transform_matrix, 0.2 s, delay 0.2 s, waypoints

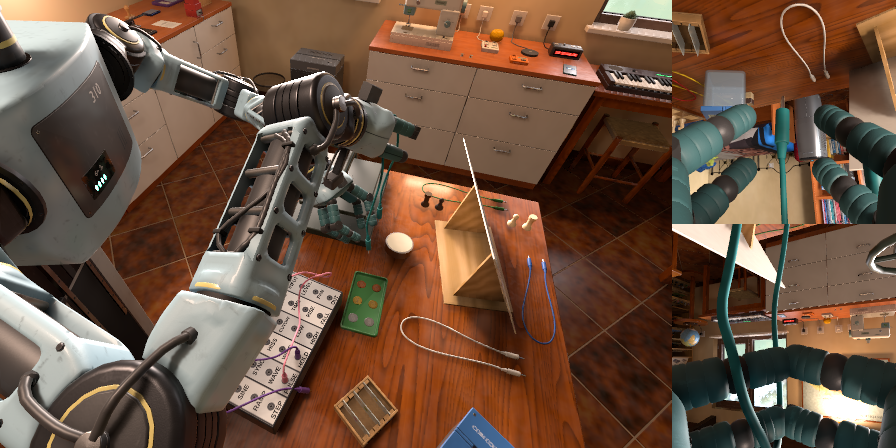R 554 6 1231, 61 62 -50, -71 70 0, 0, tips 19 -3 107, 19 6 110, -19 5 108, -19 -4 108. L 522 -5 1023, 54 -49 -68, 71 70 6, 32, tips 19 25 131, 19 -24 131, -19 -25 131, -19 26 131. Base. Camera 411 -461 1520, 10 68 -72, 99 -9 5
right matrix: -0.354 -0.710 0.608 0.554 -0.352 0.704 0.617 0.006 -0.867 0.004 -0.499 1.231; gripper: 0.000; thumb: 0.019 -0.003 0.107; index: 0.019 0.006 0.110; middle: -0.019 0.005 0.108; ring: -0.019 -0.004 0.108
left matrix: -0.447 0.710 0.544 0.522 0.520 0.701 -0.488 -0.005 -0.728 0.065 -0.683 1.023; gripper: 0.032; thumb: 0.019 0.025 0.131; index: 0.019 -0.024 0.131; middle: -0.019 -0.025 0.131; ring: -0.019 0.026 0.131
base: 0.000 0.000 0.000

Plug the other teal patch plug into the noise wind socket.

right matrix: -0.357 -0.714 0.602 0.554 -0.362 0.700 0.616 0.006 -0.861 0.002 -0.508 1.230; thumb: 0.019 0.007 0.096; index: 0.019 -0.014 0.087; middle: -0.019 -0.014 0.090; ring: -0.019 0.013 0.089
left matrix: -0.431 0.708 0.560 0.550 0.512 0.703 -0.494 -0.033 -0.743 0.074 -0.665 1.024; gripper: 0.027; thumb: 0.019 0.022 0.131; index: 0.019 -0.022 0.131; middle: -0.019 -0.022 0.131; ring: -0.019 0.023 0.131
